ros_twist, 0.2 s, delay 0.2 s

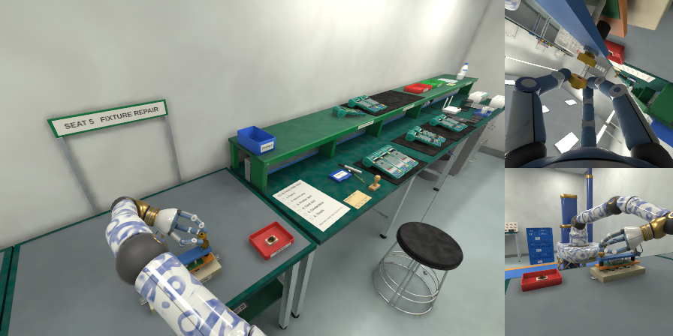R 530 -71 139, -60 -72 -35, 77 -64 -1, 17, tips 0 -38 146, 6 1 148, -5 1 148. Base. Camera 13 99 723, 68 -49 -54, -58 -81 0

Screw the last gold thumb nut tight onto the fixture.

twist: {linear: {x: 0.057, y: 0.047, z: 0.001}, angular: {x: 1.03, y: -0.65, z: 0.24}}
gripper: {position: 0.016}
thumb: {thumb_x: 0.000, thumb_y: 0.000, thumb_z: 0.000}
index: {index_x: 0.000, index_y: 0.000, index_z: 0.000}
middle: {middle_x: 0.000, middle_y: 0.000, middle_z: 0.000}
cmd_vel: {linear: {x: 0.000, y: 0.000}, angular: {z: 0.00}}
